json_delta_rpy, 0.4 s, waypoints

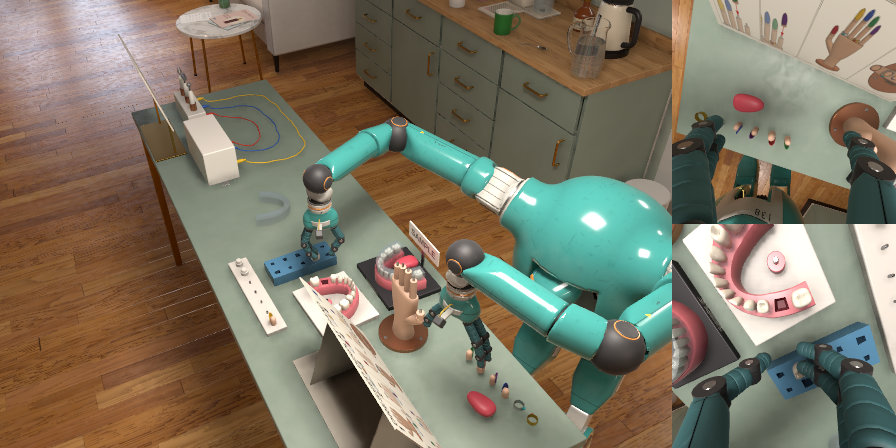R 378 -553 925, 0 0 -100, 73 -68 0, 27, tips 0 -23 146, 12 22 147, -12 22 147. L 431 -86 990, 0 0 -100, 0 -100 0, 126, tips 0 75 145, 12 -74 147, -12 -74 147. Base. Camera 1205 396 2039, -53 -57 -63, -71 70 -4

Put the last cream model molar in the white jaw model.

{"right": {"position": {"x": -11.9, "y": -38.6, "z": -5.9}, "rotation": {"roll": -0.2, "pitch": 0.1, "yaw": -44.9}, "thumb": {"thumb_x": 0.0, "thumb_y": -0.1, "thumb_z": 0.0}, "index": {"index_x": 0.0, "index_y": 0.1, "index_z": -0.1}, "middle": {"middle_x": 0.0, "middle_y": 0.1, "middle_z": -0.1}}, "left": {"position": {"x": 0.1, "y": -0.1, "z": 0.0}}}
